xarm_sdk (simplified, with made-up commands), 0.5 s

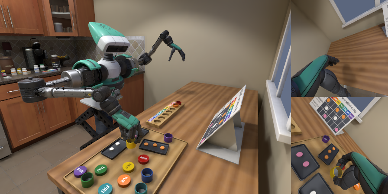R 479 -416 76, 0 -1 -100, 98 21 0, 32, tips 15 23 124, 24 70 125, 6 71 125, -10 40 60, -21 39 55. L 430 420 309, 1 0 -100, -91 -42 -1, 96, tips 15 12 123, 21 -106 124, 4 -106 125, -13 -107 122, -28 -104 102. Base. Camera 776 -893 464, -41 85 -34, 90 43 0
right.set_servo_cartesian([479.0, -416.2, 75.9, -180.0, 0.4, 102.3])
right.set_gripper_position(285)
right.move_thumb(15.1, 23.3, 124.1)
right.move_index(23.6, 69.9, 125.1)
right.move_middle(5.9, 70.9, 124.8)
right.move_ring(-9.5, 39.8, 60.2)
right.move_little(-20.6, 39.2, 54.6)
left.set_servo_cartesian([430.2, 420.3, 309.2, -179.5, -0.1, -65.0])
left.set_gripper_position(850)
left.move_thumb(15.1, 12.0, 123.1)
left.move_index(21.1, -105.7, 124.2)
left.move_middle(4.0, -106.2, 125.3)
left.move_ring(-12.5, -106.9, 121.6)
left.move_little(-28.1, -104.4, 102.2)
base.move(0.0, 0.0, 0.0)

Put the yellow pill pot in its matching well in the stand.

right.set_servo_cartesian([489.1, -296.4, 93.6, -179.9, 0.5, 102.3])
right.set_gripper_position(156)
right.move_thumb(16.1, 37.0, 121.0)
right.move_index(22.6, 63.9, 124.1)
right.move_middle(5.9, 63.8, 122.9)
right.move_ring(-10.4, 41.5, 56.9)
right.move_little(-21.1, 40.2, 51.9)
left.set_servo_cartesian([430.4, 420.8, 308.9, -179.5, -0.1, -65.0])
base.move(-0.1, 0.0, 0.0)
